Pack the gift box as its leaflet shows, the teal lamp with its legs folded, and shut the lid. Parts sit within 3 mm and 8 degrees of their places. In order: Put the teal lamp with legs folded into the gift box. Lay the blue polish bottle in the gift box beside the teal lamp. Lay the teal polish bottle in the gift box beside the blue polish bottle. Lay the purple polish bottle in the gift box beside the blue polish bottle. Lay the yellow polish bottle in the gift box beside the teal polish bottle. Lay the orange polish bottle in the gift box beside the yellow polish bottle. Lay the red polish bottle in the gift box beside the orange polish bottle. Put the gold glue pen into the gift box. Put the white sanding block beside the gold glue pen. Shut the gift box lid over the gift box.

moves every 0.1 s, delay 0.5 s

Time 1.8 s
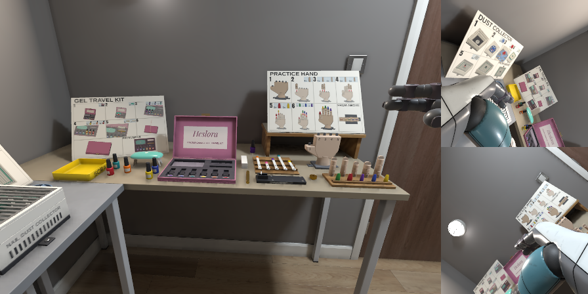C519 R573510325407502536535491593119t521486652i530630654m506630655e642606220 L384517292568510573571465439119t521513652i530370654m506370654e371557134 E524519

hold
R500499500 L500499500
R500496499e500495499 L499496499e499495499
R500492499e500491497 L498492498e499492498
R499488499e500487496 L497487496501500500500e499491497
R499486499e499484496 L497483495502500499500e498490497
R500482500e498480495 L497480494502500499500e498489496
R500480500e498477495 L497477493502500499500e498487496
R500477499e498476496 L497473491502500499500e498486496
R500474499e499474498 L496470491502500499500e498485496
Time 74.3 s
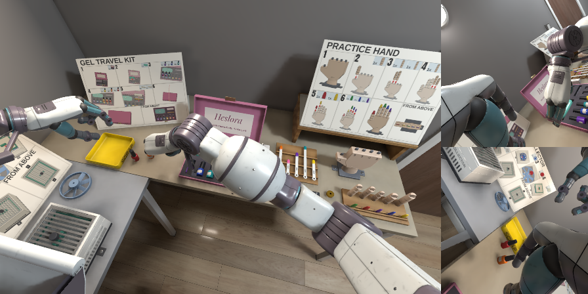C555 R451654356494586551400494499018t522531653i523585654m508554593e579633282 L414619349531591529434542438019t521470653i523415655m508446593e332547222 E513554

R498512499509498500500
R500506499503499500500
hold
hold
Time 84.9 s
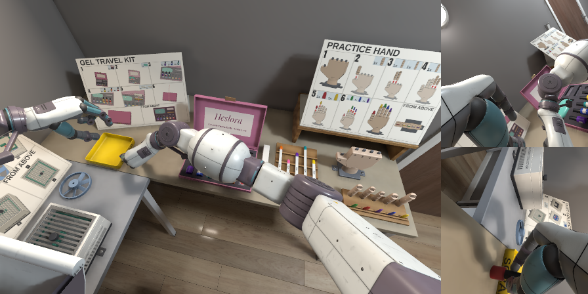C555 R416671363442562553433500426000t522543653i524573654m509554590e558623296 L414619349531591529434542438019t521470653i523415655m508446593e332547222 E513554

R516458500487507496500m500500496e523469523
R527457496480510495500e527473518
R542465496478512495500i501491497m500500497e536478511
R552480494478512495500t502510497m500501498e542486503
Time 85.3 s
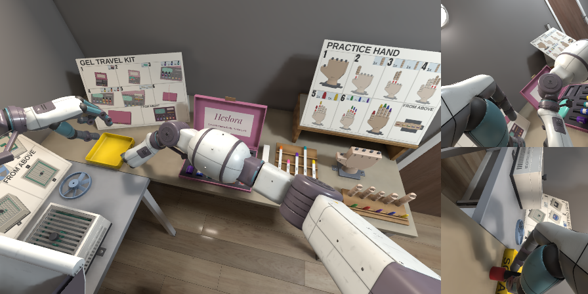C555 R417670363442562553432500427000t521543653i524573654m509554586e558623296 L414619349531591529434542438019t521470653i523415655m508446593e332547222 E513554

R558490493478511495500e544490497
R560492493477511494500m500502498
R560492494478511494500
R560494493478512494500e538498486
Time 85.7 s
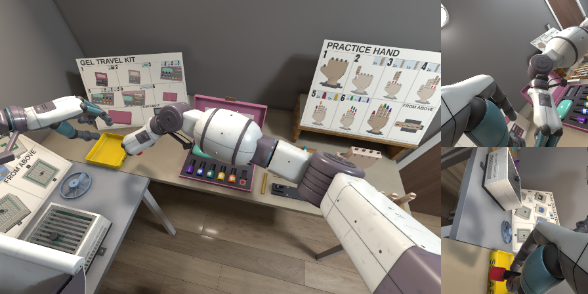C555 R429653362455578543422488439000t521543653i524573654m509554581e572610307 L414619350531591529434542438019t521470653i523415655m508446593e332547223 E513554

R560496493477512494500e537498485
R561499493477511495500e537494486
R561501494478511494500
R561504494478512494500
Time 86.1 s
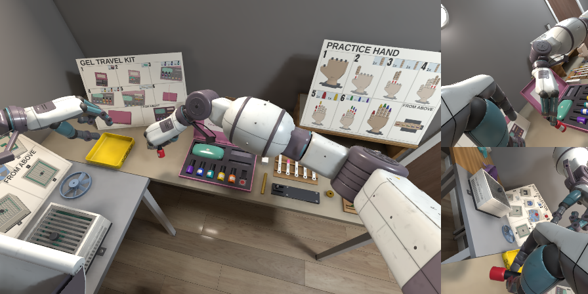C555 R451650358466591525412480456001t521543653i524573654m509556579e586606306 L414619349531591529434542438019t521470653i523415655m508446593e332547223 E513554

R561505494478512494500
R561507494478511494500e531491483
R559509494478511494500e528490485
R556513494478511495500e524493485
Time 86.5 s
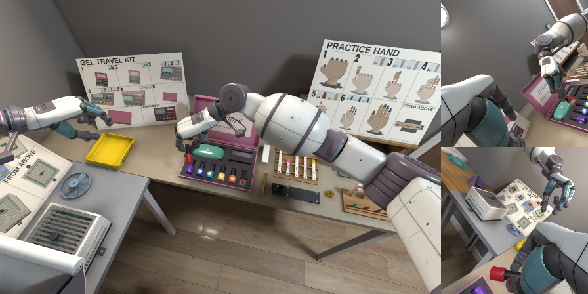C555 R478649354476597500405477480001t521543653i524573654m509556579e603604300 L414619349531591529434542438019t521470653i523415655m508446593e332547222 E513554

R547521495480510495500
R536528497483509495500
R524533498486507496500
R515533499489505497500
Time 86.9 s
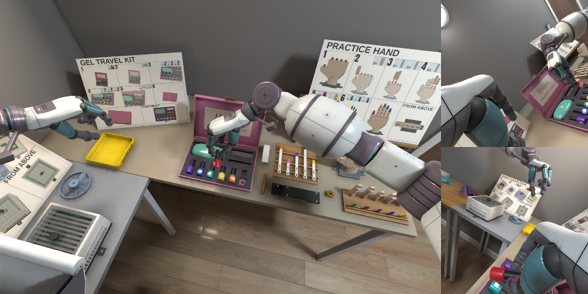C555 R504651351483595473401483503001t521543653i524573654m509556578e618601292 L414619349531591529434542438019t521470653i523415655m508446593e332547223 E513554

R510530499491504497500
R507525500493504497500
R504515500
hold
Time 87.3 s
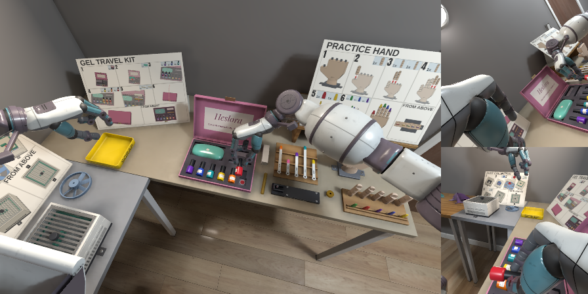C555 R522661348483585450403493521001t521543653i524573654m509556578e625601286 L414619349531591529434542438019t521470653i523415655m508446593e332547223 E513554

hold
hold
R499505500e499499502
R499509500
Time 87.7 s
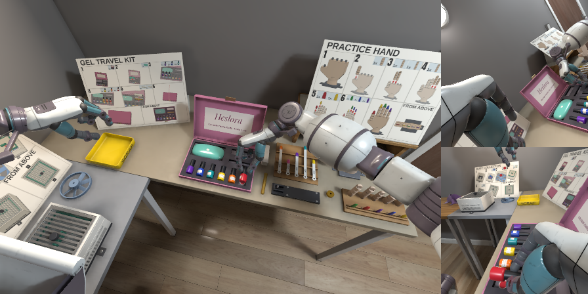C555 R527672348483579441404500528001t521543653i524573654m509556578e622606285 L414619349531591529434542438019t521470653i523415655m508446593e332547222 E513554

R499508500
R499505499
hold
Rt502507498i501493498
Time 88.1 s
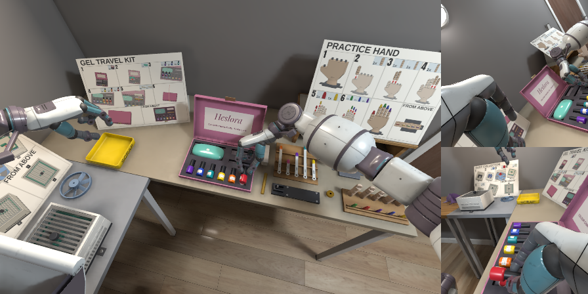C555 R526673348483579441404500528001t521543653i524573654m509556578e622606285 L414619349531591529434542438019t521470653i523415655m508446593e332547223 E513554

Rt500502499i500498499
Rt500499500i500501500
hold
Rt500499500
